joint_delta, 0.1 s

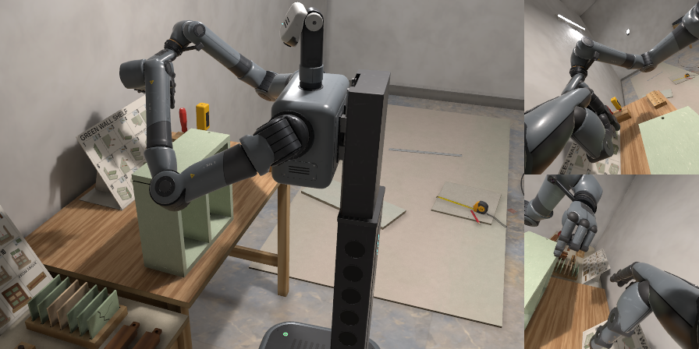R joints 46 50 -8 104 92 -82 -10, 594 -153 429, 5 29 -95, 51 82 28, 96, tips 17 -13 122, 29 104 124, 6 107 125, -18 106 121. L joints 54 35 -20 114 92 -82 -8, 495 -33 431, -6 -31 -95, -13 95 -30, 0, tips 23 -44 81, 23 -47 124, 6 -44 75, -13 -40 67. Torso joints 682. Base. Camera -254 1461 1092, 26 -84 -48, -96 -28 -1

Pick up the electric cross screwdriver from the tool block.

R489509509497507492479487t500511502i499492501m500489500r501489500 L501500499500499500501500t500499500i500500500m500500500r500500500 B500500500
